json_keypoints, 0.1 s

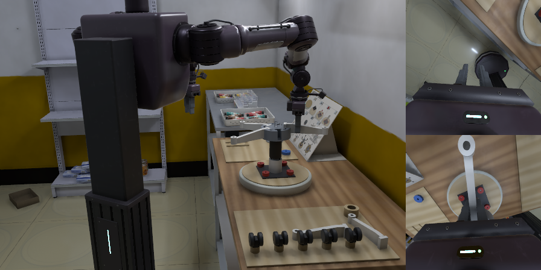R 560 -370 235, 0 0 -100, -97 -24 0, 13. L 519 104 279, 0 0 -100, -44 -90 0, 25. Base. Camera -927 -746 693, 84 46 -30, 47 -88 -3
{"right": {"points": [559.8, -369.5, 355.3, 575.9, -365.6, 235.3, 543.4, -373.5, 235.3]}, "left": {"points": [519.6, 103.6, 399.0, 509.6, 83.7, 279.0, 529.1, 123.9, 279.0]}, "base": [0.0, 0.0, 0.000]}

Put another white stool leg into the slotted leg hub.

{"right": {"points": [559.6, -368.9, 350.1, 569.4, -366.7, 230.1, 549.7, -371.5, 230.1]}, "base": [0.1, 0.1, 0.000]}
